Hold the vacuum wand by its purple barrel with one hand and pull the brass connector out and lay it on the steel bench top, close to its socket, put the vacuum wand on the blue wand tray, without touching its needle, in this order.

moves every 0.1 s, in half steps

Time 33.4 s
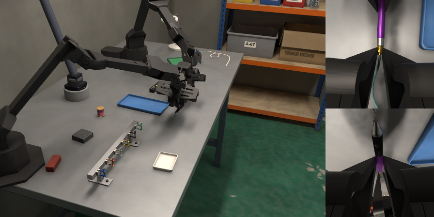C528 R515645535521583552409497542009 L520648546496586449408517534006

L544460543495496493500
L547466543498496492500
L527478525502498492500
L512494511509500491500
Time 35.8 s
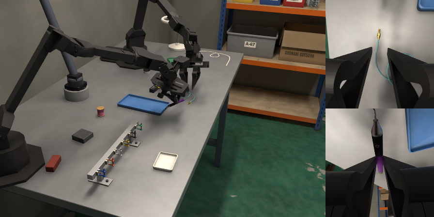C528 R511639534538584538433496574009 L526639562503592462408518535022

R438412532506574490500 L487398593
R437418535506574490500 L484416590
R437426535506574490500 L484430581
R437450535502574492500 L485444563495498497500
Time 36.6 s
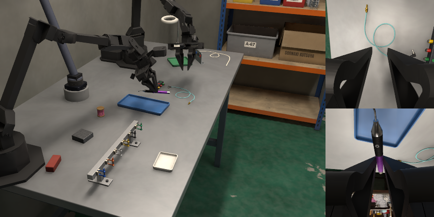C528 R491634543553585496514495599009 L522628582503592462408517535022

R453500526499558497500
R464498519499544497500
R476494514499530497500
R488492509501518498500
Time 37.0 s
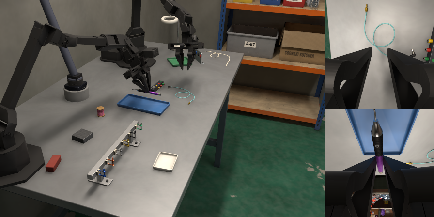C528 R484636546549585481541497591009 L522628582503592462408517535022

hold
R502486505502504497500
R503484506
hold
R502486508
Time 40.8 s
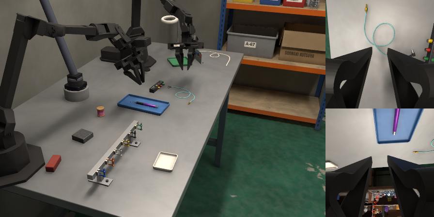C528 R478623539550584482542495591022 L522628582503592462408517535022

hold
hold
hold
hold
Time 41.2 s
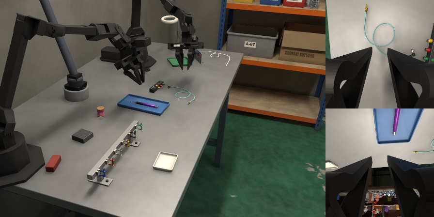C528 R478623539550584482542495591022 L522628582503592462408517535022

done
